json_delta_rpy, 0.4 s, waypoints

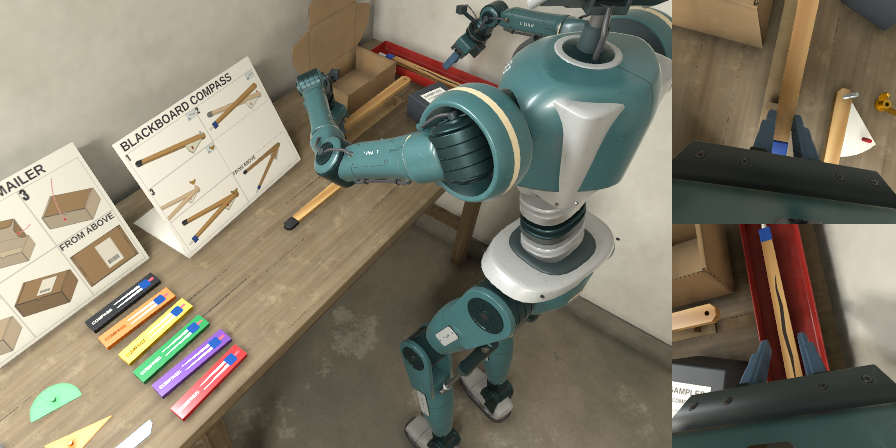R 628 -391 89, 47 13 -87, 25 -97 -1, 38. L 597 66 63, 10 -43 -90, -97 -24 1, 22. Base. Camera -357 776 976, 54 -40 -74, -59 -80 0

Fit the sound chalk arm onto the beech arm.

{"right": {"position": {"x": 0.0, "y": 0.0, "z": 2.0}}, "left": {"position": {"x": 0.2, "y": 0.2, "z": 0.2}, "rotation": {"roll": -0.3, "pitch": -0.1, "yaw": 0.0}, "grip": 0.00}, "base": {"forward": -0.1, "left": 0.1, "turn_left": 0.0}}
